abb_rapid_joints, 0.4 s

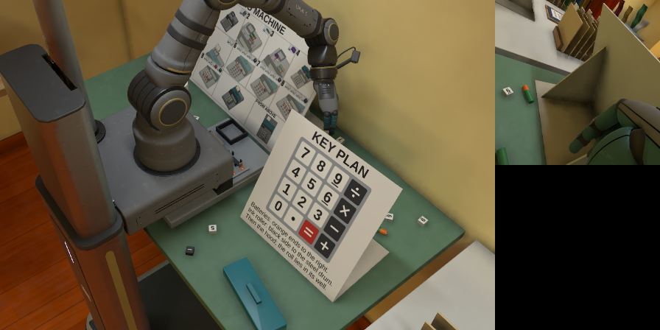R joints 1 27 -8 107 -35 65 144, 411 -161 168, 10 -9 -99, -65 -76 0, 13, tips 12 21 105, 13 57 105, 6 37 62. Torso joints 587. Base. Camera -331 -793 1101, 41 52 -75, 79 -61 1
MoveAbsJ [1.1,27.2,-8.1,107.4,-34.7,65.3,144.4], vmax, fine, tool0;
g_MoveTo 13.0;
Set_thumb [12.1,21.4,104.8];
Set_index [12.5,57.3,105.3];
Set_middle [5.7,36.7,62.4];
Set_torso [586.6];
Set_base [0.0,0.0,0.0];

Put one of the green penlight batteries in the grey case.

MoveAbsJ [6.9,54.2,-11.7,84.3,-20.2,70.0,161.4], vmax, fine, tool0;
g_MoveTo 12.6;
Set_thumb [12.2,21.3,104.8];
Set_index [12.3,57.3,105.5];
Set_middle [5.6,36.8,61.7];
Set_base [0.0,0.1,0.0];
